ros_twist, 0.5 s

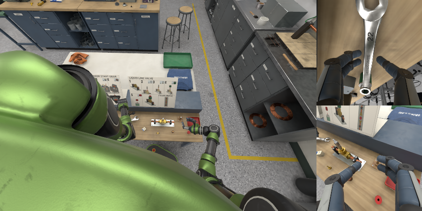R 451 -37 946, 39 72 -57, 88 -48 0, 36, tips 0 -27 146, 12 26 147, -12 26 146. L 232 462 819, -17 11 -98, -62 -78 2, 34, tips 0 25 145, 12 -26 146, -12 -26 147. Base. Head 29 63. Camera 88 31 1818, 40 22 -89, 48 -88 0

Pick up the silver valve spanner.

right_twist: {linear: {x: 0.000, y: 0.000, z: 0.000}, angular: {x: 0.00, y: 0.00, z: 0.00}}
right_gripper: {position: 0.036}
right_thumb: {thumb_x: 0.000, thumb_y: 0.000, thumb_z: 0.000}
right_index: {index_x: 0.000, index_y: 0.000, index_z: 0.000}
right_middle: {middle_x: 0.000, middle_y: 0.000, middle_z: 0.000}
left_twist: {linear: {x: 0.003, y: 0.004, z: -0.008}, angular: {x: 0.01, y: -0.01, z: 0.02}}
left_gripper: {position: 0.025}
left_thumb: {thumb_x: 0.000, thumb_y: -0.010, thumb_z: 0.001}
left_index: {index_x: 0.000, index_y: 0.006, index_z: 0.000}
left_middle: {middle_x: 0.000, middle_y: 0.009, middle_z: 0.000}
cmd_vel: {linear: {x: 0.000, y: 0.000}, angular: {z: 0.000}}
head: {pan: 0.00, tilt: 0.00}
